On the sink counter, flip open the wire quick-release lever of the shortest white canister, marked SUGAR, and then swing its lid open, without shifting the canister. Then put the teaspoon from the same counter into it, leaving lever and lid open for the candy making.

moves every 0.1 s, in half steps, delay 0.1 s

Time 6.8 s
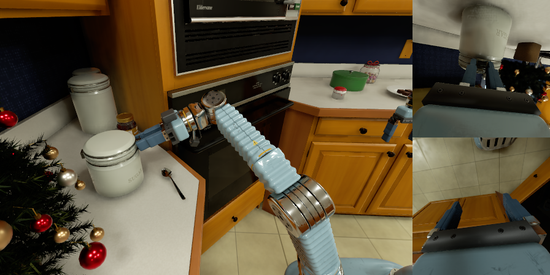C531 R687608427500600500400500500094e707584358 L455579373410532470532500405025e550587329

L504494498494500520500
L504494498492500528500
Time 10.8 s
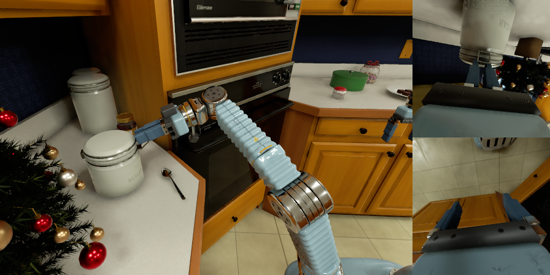C531 R687608427500600500400500500094e707584358 L455574374410530469533500405012e550586331

hold
L502496500500500500497
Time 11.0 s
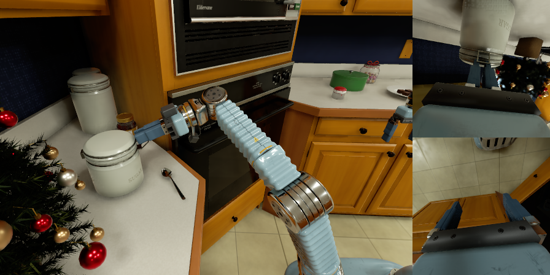C531 R687608427500600500400500500094e707584358 L455574374410529469533500406012e550586331

hold
L502496498
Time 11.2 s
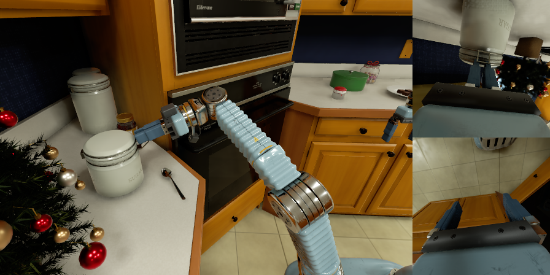C531 R687608427500600500400500500094e707584358 L455574374410530469533500406012e550586331

L502486498
L500472498
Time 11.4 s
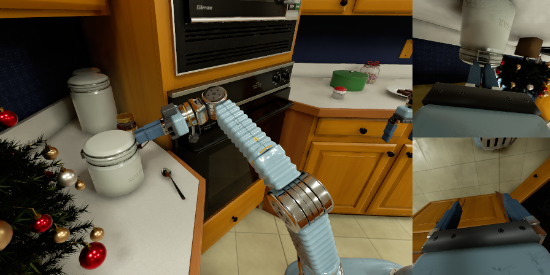C531 R687608427500600500400500500094e707584358 L455573374410530469533500406012e550586331

L498456496498500508500
L494444496496500516509
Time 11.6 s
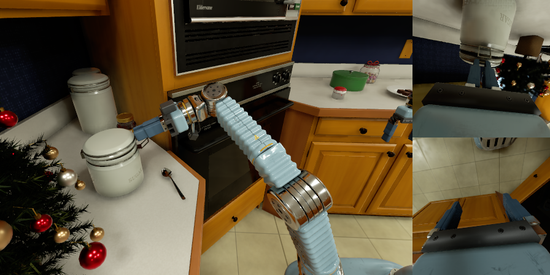C531 R687608427500600500400500500094e707584358 L455570374409528468533500406012e551586333

L488434494494500520500
L482432492492500522500
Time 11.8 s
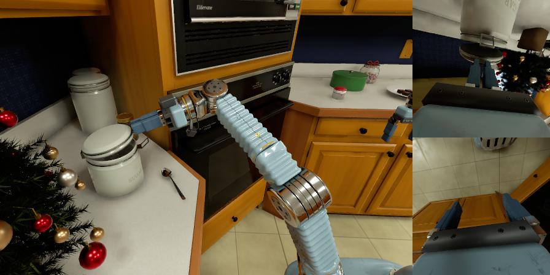C531 R687608427500600500400500500094e707584358 L452562373407520468533500406012e551586335

L476434488492500524500
L470436486492500524500
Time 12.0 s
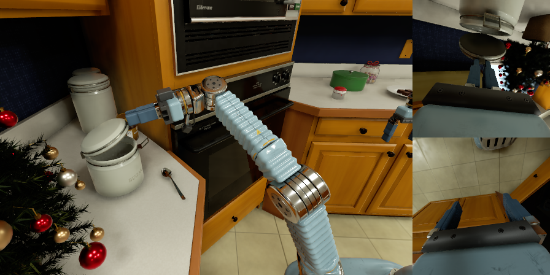C531 R687608427500600500400500500094e707584358 L450557372406513467533500406012e551586337

L464442484492500522500
L460450483492500522500
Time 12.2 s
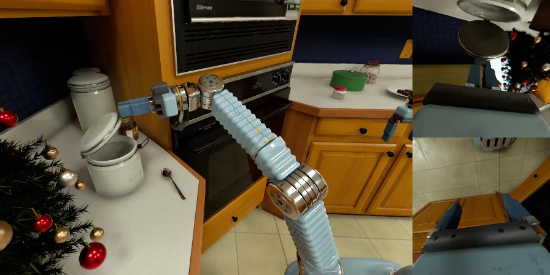C531 R687608427500600500400500500094e707584358 L445550370406503467533500406012e551586340

L458456483494500522500
L458462481494500520500
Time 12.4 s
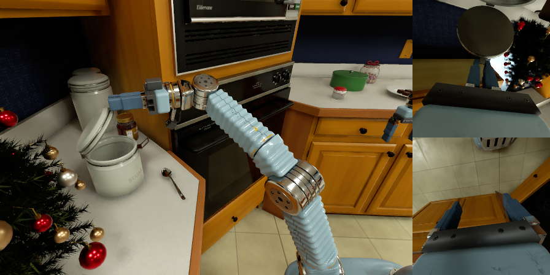C531 R687608427500600500400500500094e707584358 L442546369406497467533500406012e551586343

L458468481494500518500
L460474483494500518500
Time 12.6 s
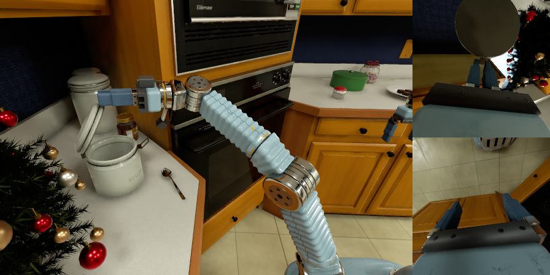C531 R687608427500600500400500500094e707584358 L437543368406490467533500406012e550587346

L460478483494500516500
L462484484496500514500
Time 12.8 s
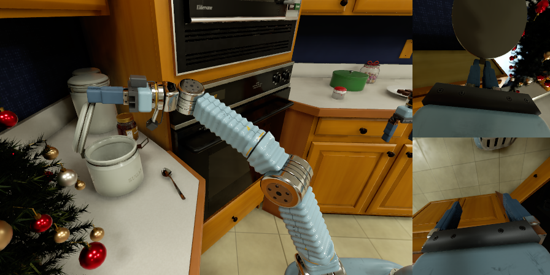C531 R687608427500600500400500500094e707584358 L433541366407483468533500405012e549588350

L464488484496500514500
L464492484496500514500
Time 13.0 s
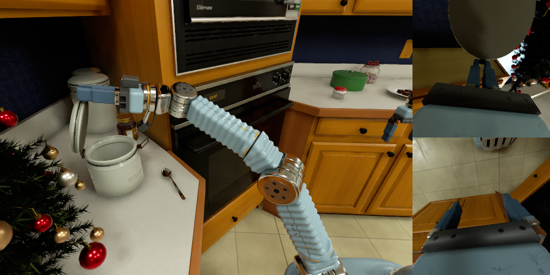C531 R687608427500600500400500500094e707584358 L428540365408476469532500405012e547590352

L466496484496500512500
L470500486496498510500
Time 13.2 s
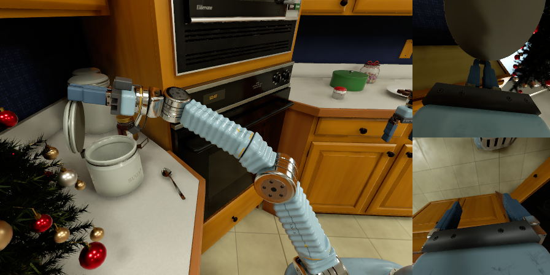C531 R687608427500600500400500500094e707584358 L424539363409472469532500405012e545591355

L476502488498498508500
L480502488498500506500
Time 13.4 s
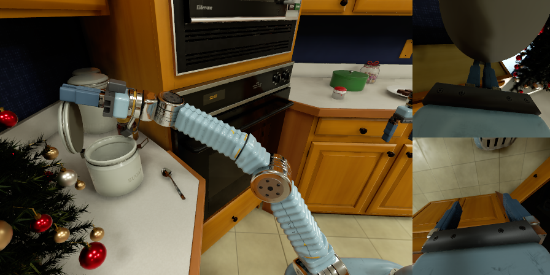C531 R687608427500600500400500500094e707584358 L422539362410468469533500405012e542593357

L482502490
L486502492
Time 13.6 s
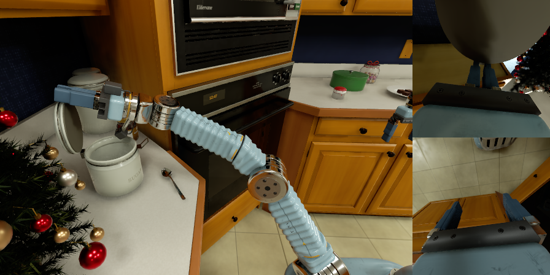C531 R687608427500600500400500500094e707584358 L420540362410467470532500405012e541595357

L492502494
L498500496
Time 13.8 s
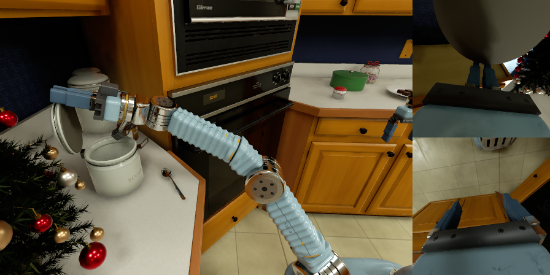C531 R687608427500600500400500500094e707584358 L419540361410467470532500405012e539596358

hold
hold
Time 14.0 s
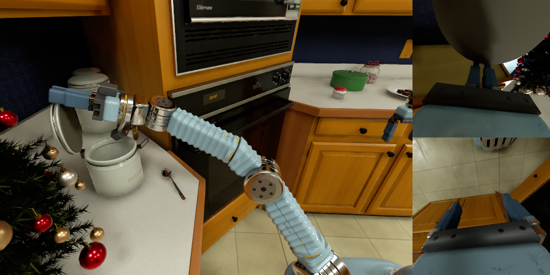C531 R687608427500600500400500500094e707584358 L419540361410467470532500405012e539596358

L502500498502498500514
hold
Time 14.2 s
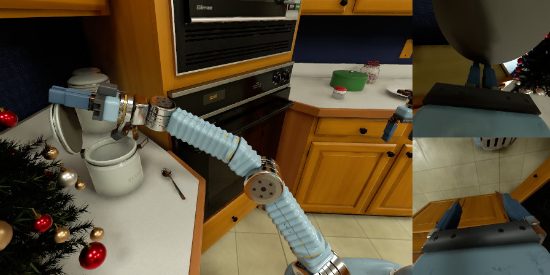C531 R687608427500600500400500500094e707584358 L419540361411467469533500406025e539596358

hold
hold
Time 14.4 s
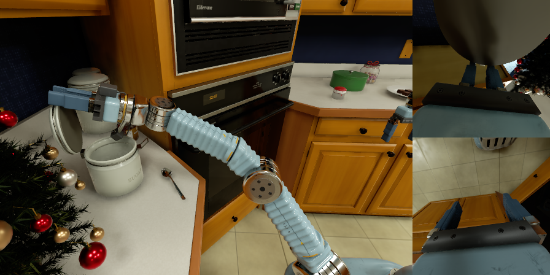C531 R687608427500600500400500500094e707584358 L419540361411468469533500406026e539596358

L506496498
L516494500
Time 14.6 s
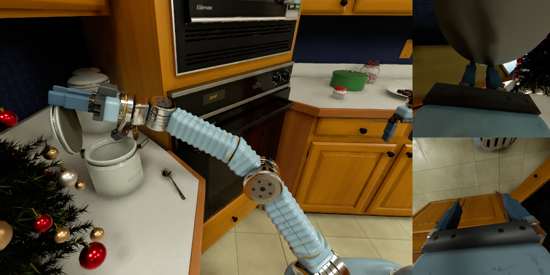C531 R687608427500600500400500500094e707584358 L419540362411468469533500406026e539596358

L530492504500502498500
L546494507500506490500
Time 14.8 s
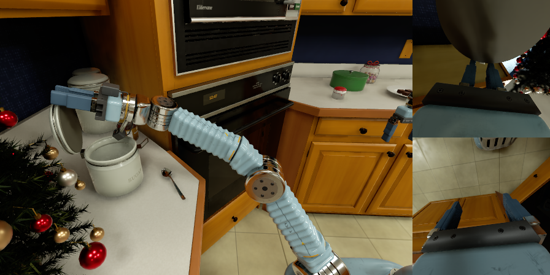C531 R687608427500600500400500500094e707584358 L423540362410469470532500405026e542593357

L554500509498510482518
L552510503496516470500
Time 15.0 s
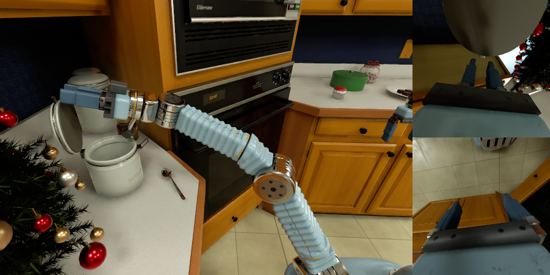C531 R687608427500600500400500500094e707584358 L427540363408473472529498404030e548589350

L546520497495522460500
L544526491495528454500
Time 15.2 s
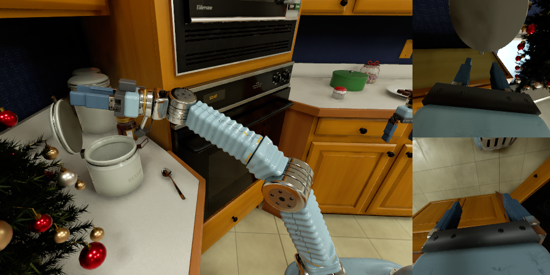C531 R687608427500600500400500500094e707584358 L433543363402490482519491402044e550586338

L548530491493530450500
L552534491491532450500e489512428
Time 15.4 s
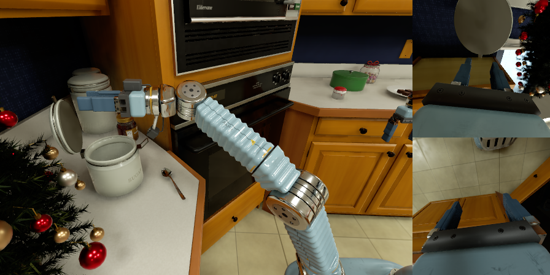C531 R687608427500600500400500500094e707584358 L436546363401503490509487401044e550587329

L556538489491534452500e487516440
L560544485491534452500e489516448
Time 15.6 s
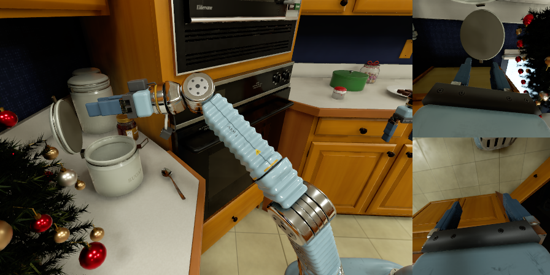C531 R687608427500600500400500500094e707584358 L442550362402520502494483402044e548589322

L566548485489534454500e491514458
L570554483489538456500
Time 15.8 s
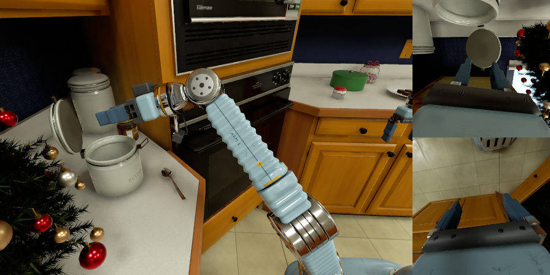C531 R687608427500600500400500500094e707584358 L450557360409540515476481405044e547590317

L576562481489540456500
L580570479487542458500
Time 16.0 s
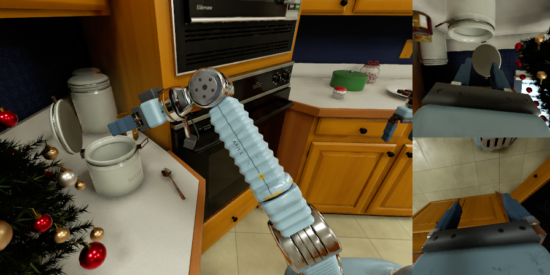C531 R687608427500600500400500500094e707584358 L456562358417550523463482409044e546592312

L584576479487544460500
L584580477488544462500
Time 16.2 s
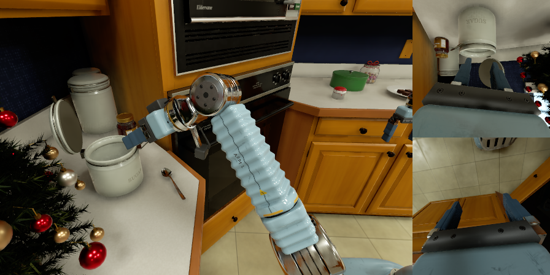C531 R687608427500600500400500500094e707584358 L467573356432565535444484419044e546595305

L584580479490544464500
L582580481492544466500e481544446
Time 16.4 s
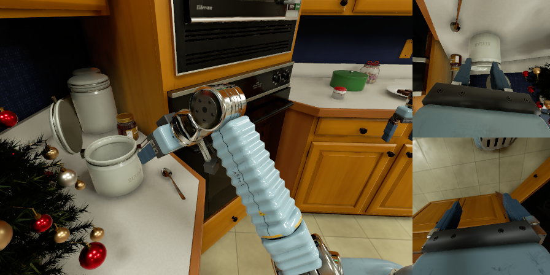C531 R687608427500600500400500500094e707584358 L473579354443572540433488426044e545599298

L578576483492544468500
L560556489496534474500
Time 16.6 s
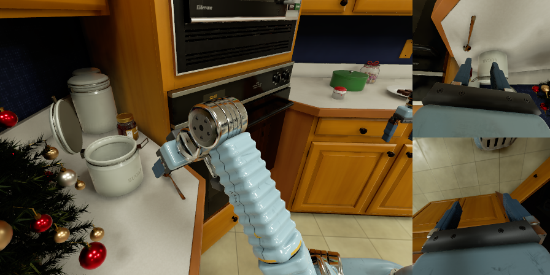C531 R687608427500600500400500500094e707584358 L481588353458578546422494438044e542604293

L542534493498524482500
L522514496498512490500e502504492
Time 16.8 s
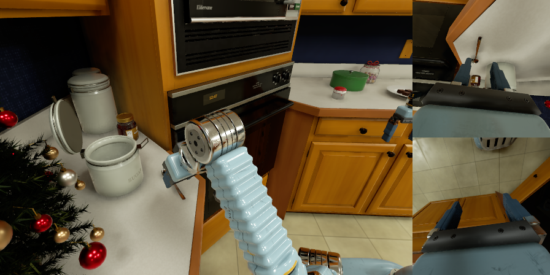C531 R687608427500600500400500500094e707584358 L485592352467581549416499445044e541607291

L510504496e506496498
hold
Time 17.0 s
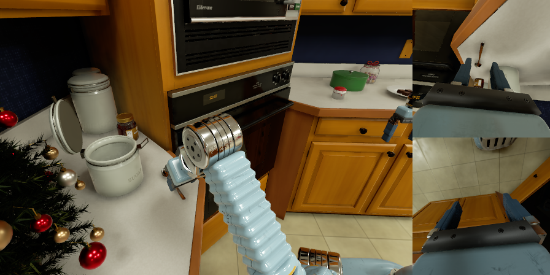C531 R687608427500600500400500500094e707584358 L486593352470582548415500447044e542606290

hold
L500506504502500500484
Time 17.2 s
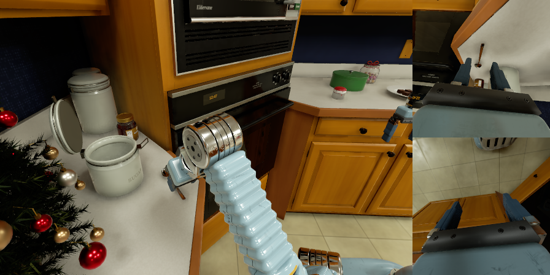C531 R687608427500600500400500500094e707584358 L486593352470582549415500447044e542606290

L496520510
L494534516500498500500
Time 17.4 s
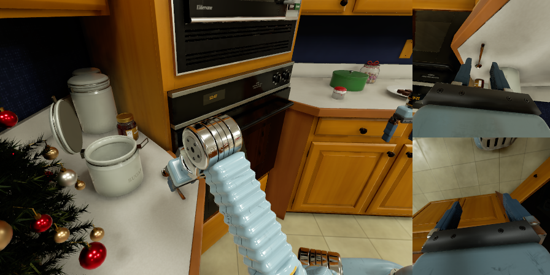C531 R687608427500600500400500500094e707584358 L486595353470582549415501447028e542608289

L494542520
L494540516
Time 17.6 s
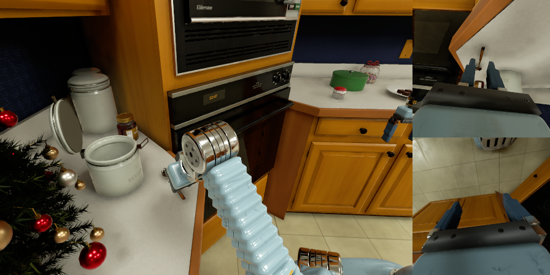C531 R687608427500600500400500500094e707584358 L485601356469582548416500446028e541609287

L496528510
L498518504
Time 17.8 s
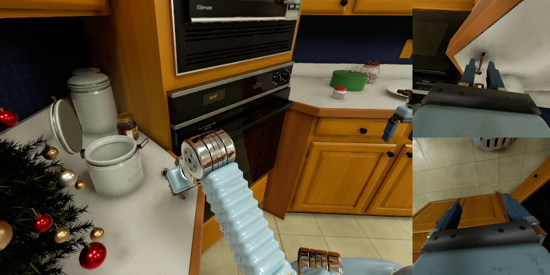C531 R687608427500600500400500500094e707584358 L484604357469582548416500446028e541611286

L500510502
hold
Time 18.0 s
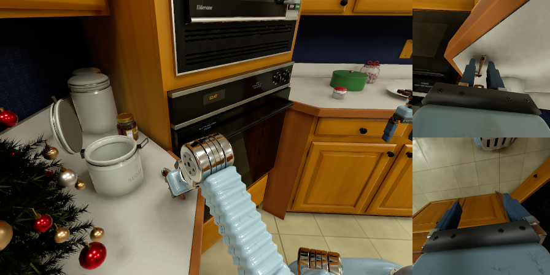C531 R687608427500600500400500500094e707584358 L484605357469582548416500446028e541612285

L502498498
L502498498500500500472
